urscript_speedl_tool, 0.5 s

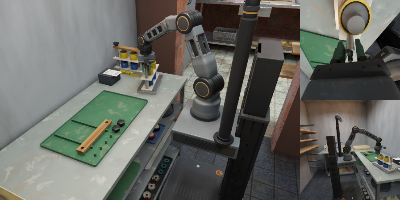R -35 603 1279, 0 100 0, 100 0 8, 29. Base. Camera 1575, -1 55 84, 100 2 0

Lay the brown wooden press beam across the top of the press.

speedl(in_tool([-0.004, -0.004, -0.094, 0.00, 0.00, 0.00]), a=5)
rq_move(176)
set_base([0.000, 0.000, 0.000])
